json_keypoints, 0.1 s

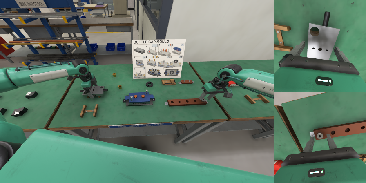R 563 -369 56, 1 -1 -100, -22 98 -1, 46. L 507 405 34, 0 0 -100, 97 23 0, 106. Camera 131 14 548, 63 11 -77, 17 -98 0
{"right": {"points": [561.9, -367.7, 175.9, 569.9, -400.7, 56.2, 555.4, -336.5, 55.7]}, "left": {"points": [506.7, 405.1, 153.6, 568.2, 419.5, 33.7, 445.6, 391.1, 33.4]}}

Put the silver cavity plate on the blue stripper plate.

{"right": {"points": [561.9, -367.7, 176.1, 569.8, -400.6, 56.3, 555.3, -336.4, 55.8]}, "left": {"points": [507.2, 404.0, 154.0, 549.0, 414.7, 34.1, 465.3, 395.4, 34.0]}}
